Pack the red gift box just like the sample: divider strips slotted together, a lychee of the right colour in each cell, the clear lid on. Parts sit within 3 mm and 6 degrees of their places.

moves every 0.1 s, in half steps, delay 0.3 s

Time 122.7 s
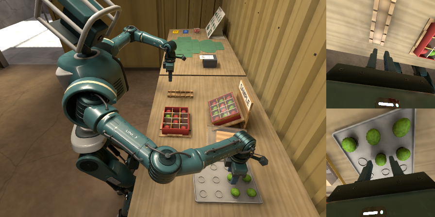C538 R562676362500600500492500400048e494611332 L501650522500600500493500400020e438588562

R500500500
hold
hold
hold
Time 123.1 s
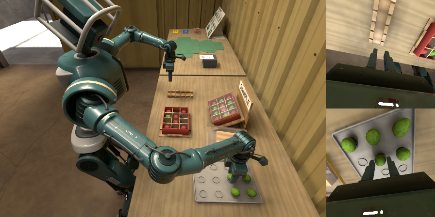C538 R562676362500600500492500400033e494611332 L501650522500600500493500400020e438588562

R500480500
R499456503
R495430510e500466487
R484418522
R464434545
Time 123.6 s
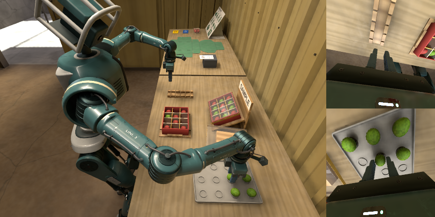C538 R562674362500600500492500400032e494609331 L501650522500600500493500400020e438588562

R446460566
R437482579
R436494583
R435502584
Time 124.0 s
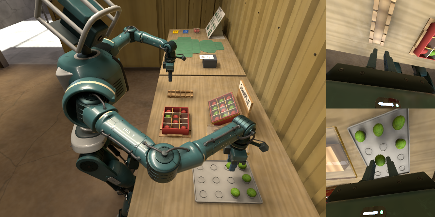C538 R556659369501600500492500400032e493604328 L501650522500600500493500400020e438588562

R435502584
R435502584e516504524
R435500584
R435500584
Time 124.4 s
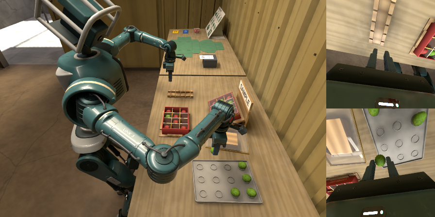C538 R543658387501600500492500400032e494606330 L501650522500600500493500400020e438588562

R433500585
R435500584
R435500584500500500500
R436500582
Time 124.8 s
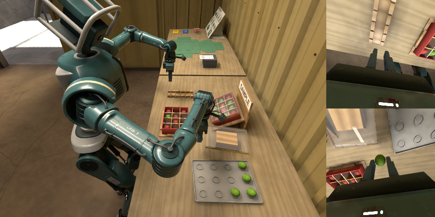C538 R528658405500600500492500400032e499608338 L501650522500600500493500400020e438588562

R435500584e526506567
R435500584e524506576
R435500584
R436506582500500500500
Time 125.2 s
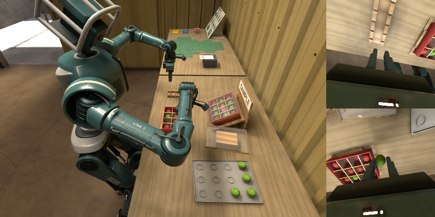C538 R514658423500600500492500400032e504611351 L501650522500600500493500400020e438588562

R438516577
R456534554
R478550530
R491550511
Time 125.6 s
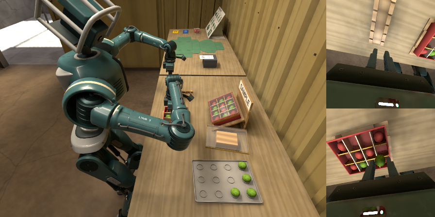C538 R500659441500600500492500400032e507614369 L501650522500600500493500400020e438588562

R497540503
R500522500
hold
hold
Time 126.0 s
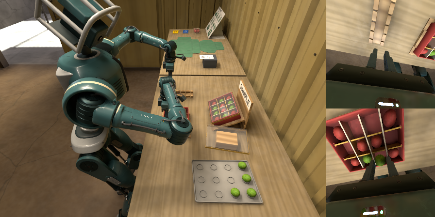C538 R495668447500600500492500400032e505619373 L501650522500600500493500400020e438588562

hold
R502500499
R504500499500500500509
hold
hold
